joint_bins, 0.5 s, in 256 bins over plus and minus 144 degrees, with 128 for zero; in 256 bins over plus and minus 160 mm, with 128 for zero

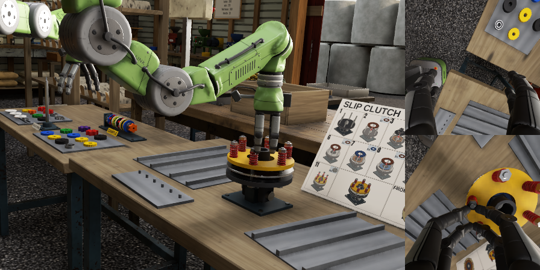R joints 22 4 39 73 114 155 64, 497 -370 990, 1 -1 -100, 89 46 0, 7, tips 18 -11 145, 18 12 146, -18 6 145, -18 -5 145. L joints 22 37 37 27 135 127 -62, 623 414 1036, 1 0 -100, 100 9 1, 126, tips 19 74 147, 18 -74 147, -18 -74 146, -18 74 147. Torso joints 820. Base. Camera -482 -799 1250, 83 52 -22, 54 -84 6

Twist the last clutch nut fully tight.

128 128 129 127 128 128 126 38 128 117 130 128 141 131 128 143 132 128 113 132 128 128 128 128 128 128 128 255 128 128 128 128 128 128 128 128 128 128 128 128 128 128 128 128
